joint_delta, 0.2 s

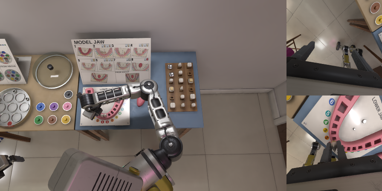R joints 76 23 -78 94 -102 97 -135, 443 -59 91, 0 0 -100, 42 -91 0, 16. L joints -24 125 26 97 121 -84 21, 413 375 259, 0 0 -100, 0 -100 0, 110. Torso joints 418. Base. Camera 60 -99 1207, 26 -19 -95, -61 -79 -1

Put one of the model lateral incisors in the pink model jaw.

R486500490496486484497484 B500500500
